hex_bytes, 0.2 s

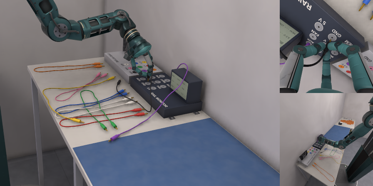R 72 589 1359, 41 91 1, -48 20 86, 7, tips 0 -11 152, 11 6 151, -10 6 152. Base. Camera 677, 3 45 89, 100 -6 0

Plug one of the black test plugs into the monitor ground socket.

80F80C8327E77E780FFFF80081A7F37EF7F67EB8107F17F2800800800
